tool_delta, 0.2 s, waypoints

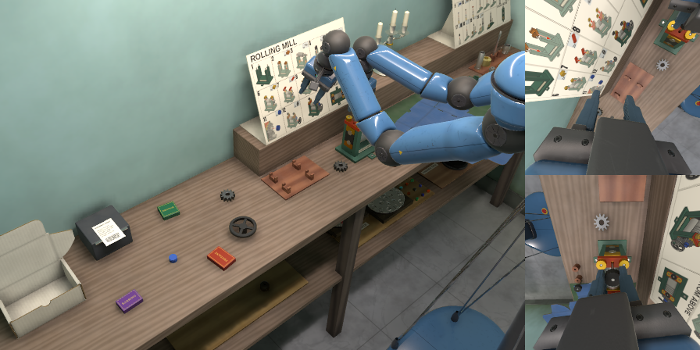R 321 1027 1479, 0 100 0, -76 0 65, 25. L 154 907 1383, -23 92 31, 80 36 -48, 44. Base. Camera 1224, 1 67 74, 100 -1 0

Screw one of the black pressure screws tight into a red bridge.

R500500508500500500475 L500500500 B500500500
